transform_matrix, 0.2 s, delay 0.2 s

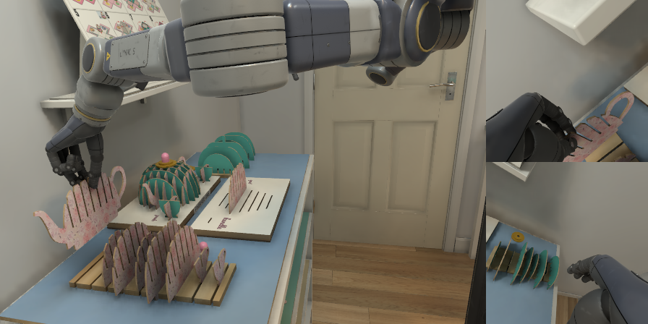R 540 -269 315, 0 0 -100, 100 0 0, 96, tips 15 -12 123, 21 106 124, 4 106 125, -13 107 122, -28 104 102. L 546 442 203, -3 -2 -100, -97 -26 4, 0, tips 16 -42 124, 21 -56 125, 4 -54 123, -10 -40 66, -21 -39 60. Base. Camera -56 787 436, 56 -77 -32, -82 -57 -6
right matrix: 0.000 1.000 -0.003 0.540 1.000 0.001 0.002 -0.269 0.002 -0.003 -1.000 0.315; gripper: 0.096; thumb: 0.015 -0.012 0.123; index: 0.021 0.106 0.124; middle: 0.004 0.106 0.125; ring: -0.013 0.107 0.122; little: -0.028 0.104 0.102
left matrix: 0.257 -0.966 -0.034 0.546 -0.966 -0.256 -0.017 0.442 0.008 0.037 -0.999 0.203; gripper: 0.000; thumb: 0.016 -0.042 0.124; index: 0.021 -0.056 0.125; middle: 0.004 -0.054 0.123; ring: -0.010 -0.040 0.066; little: -0.021 -0.039 0.060
base: 0.000 0.000 0.000

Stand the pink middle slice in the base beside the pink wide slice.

right matrix: -0.001 1.000 -0.001 0.540 1.000 0.001 0.002 -0.269 0.002 -0.001 -1.000 0.316
left matrix: 0.256 -0.966 -0.037 0.546 -0.967 -0.256 -0.019 0.441 0.009 0.041 -0.999 0.222; thumb: 0.018 -0.056 0.118; index: 0.020 -0.050 0.122; middle: 0.004 -0.049 0.120; little: -0.020 -0.039 0.060
